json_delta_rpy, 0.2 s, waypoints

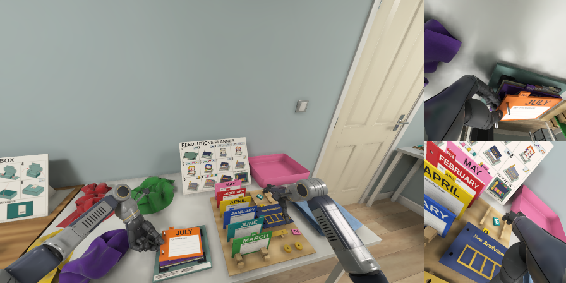R 522 -397 76, 0 0 -100, 100 0 0, 96, tips 15 -36 106, 21 130 107, 4 130 108, -12 131 105, -30 123 86. L 478 99 61, -57 -79 -21, 3 -28 96, 3, tips 14 -37 125, 23 -54 126, 7 -56 126, -10 -43 55, -22 -42 51. Base. Head -12 24. Camera 124 -20 615, 89 -19 -41, -21 -98 0

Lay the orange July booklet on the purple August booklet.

{"right": {"position": {"x": 0.1, "y": 0.2, "z": 0.0}, "thumb": {"thumb_x": -0.2, "thumb_y": -0.4, "thumb_z": -0.2}, "index": {"index_x": -0.1, "index_y": 0.0, "index_z": -0.1}, "middle": {"middle_x": -0.1, "middle_y": 0.2, "middle_z": -0.1}, "ring": {"ring_x": 0.1, "ring_y": 0.2, "ring_z": -0.1}, "little": {"little_x": -0.5, "little_y": 2.1, "little_z": -3.3}}, "left": {"position": {"x": 10.4, "y": 14.0, "z": 6.1}, "rotation": {"roll": 0.2, "pitch": -1.5, "yaw": 0.0}, "grip": 0.09, "thumb": {"thumb_x": 0.0, "thumb_y": 3.0, "thumb_z": 0.0}, "index": {"index_x": -0.1, "index_y": -3.3, "index_z": 0.1}, "middle": {"middle_x": 0.1, "middle_y": -2.3, "middle_z": 0.0}, "ring": {"ring_x": -0.1, "ring_y": -0.2, "ring_z": -0.3}, "little": {"little_x": 0.7, "little_y": 0.8, "little_z": 0.7}}, "head": {"pan": 0.0, "tilt": -0.1}}
